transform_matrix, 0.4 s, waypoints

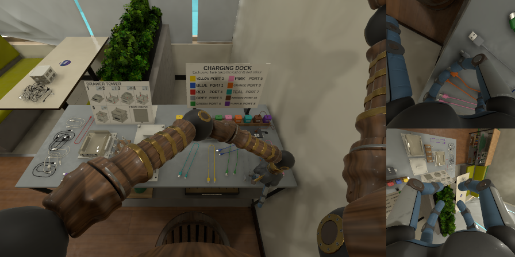R 624 54 810, 0 71 -71, 71 50 50, 56, tips 0 -38 179, 38 0 179, 0 38 179, -38 0 179. L 380 -385 1, 1 0 -100, 28 96 0, 7, tips 0 13 163, 137 0 165, 2 -14 162, -139 0 163. Base. Head 0 54. Camera 111 -4 884, 58 0 -81, 0 -100 0
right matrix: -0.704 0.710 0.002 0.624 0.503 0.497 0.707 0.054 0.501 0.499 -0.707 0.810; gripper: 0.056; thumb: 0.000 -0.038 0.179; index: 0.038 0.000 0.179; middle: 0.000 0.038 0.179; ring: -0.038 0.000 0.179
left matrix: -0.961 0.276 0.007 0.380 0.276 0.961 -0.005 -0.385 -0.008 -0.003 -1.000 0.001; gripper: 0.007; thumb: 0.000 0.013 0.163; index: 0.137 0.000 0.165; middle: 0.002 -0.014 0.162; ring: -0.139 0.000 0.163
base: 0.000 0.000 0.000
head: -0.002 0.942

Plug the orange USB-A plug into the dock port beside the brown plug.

right matrix: -0.704 0.710 0.002 0.624 0.503 0.497 0.707 0.054 0.501 0.498 -0.707 0.810
left matrix: -0.962 0.274 -0.001 0.379 0.274 0.962 -0.006 -0.385 -0.001 -0.006 -1.000 0.008; gripper: 0.000; thumb: 0.000 0.006 0.158; index: 0.127 0.000 0.171; middle: 0.000 -0.003 0.155; ring: -0.130 0.000 0.170
head: -0.001 0.943
